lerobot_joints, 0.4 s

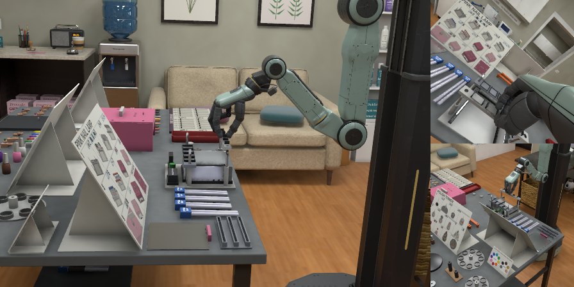R joints 0 -7 142 -3 -91 -2, 488 6 158, 12 -6 -99, 99 -1 12, 10, tips 21 42 148, 31 71 150, 8 70 148, -13 52 68. Torso joints 613. Base. Camera 677 1608 577, -10 -96 -27, -100 9 4
{"j1.pos": -0.2, "j2.pos": -6.7, "j3.pos": 141.6, "j4.pos": -2.9, "j5.pos": -91.2, "j6.pos": -1.6, "grip.pos": 8, "thumb_x.pos": 20.6, "thumb_y.pos": 41.7, "thumb_z.pos": 147.7, "index_x.pos": 30.6, "index_y.pos": 70.7, "index_z.pos": 150.0, "middle_x.pos": 7.6, "middle_y.pos": 70.0, "middle_z.pos": 148.5, "ring_x.pos": -13.5, "ring_y.pos": 52.2, "ring_z.pos": 67.7, "t1.pos": 613.4, "forward.pos": 0.0, "left.pos": 0.0, "turn_left.pos": 0.0}

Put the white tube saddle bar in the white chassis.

{"j1.pos": -0.2, "j2.pos": -7.1, "j3.pos": 141.3, "j4.pos": -3.0, "j5.pos": -90.5, "j6.pos": -1.6, "grip.pos": 0, "thumb_x.pos": 21.7, "thumb_y.pos": 49.0, "thumb_z.pos": 145.6, "index_x.pos": 29.5, "index_y.pos": 65.0, "index_z.pos": 148.1, "middle_x.pos": 7.6, "middle_y.pos": 68.5, "middle_z.pos": 147.7, "ring_x.pos": -13.5, "ring_y.pos": 52.3, "ring_z.pos": 67.7, "t1.pos": 613.5, "forward.pos": 0.0, "left.pos": 0.0, "turn_left.pos": 0.0}
